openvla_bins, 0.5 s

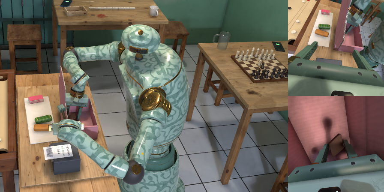R -355 104 1918, -24 89 39, -92 -8 -39, 48. L -336 128 1652, -26 0 97, 97 -5 25, 110. Base. Camera 1248, 12 -82 -57

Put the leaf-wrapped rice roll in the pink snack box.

148 50 116 130 167 140 111 128 128 128 128 128 128 255 128 128 128
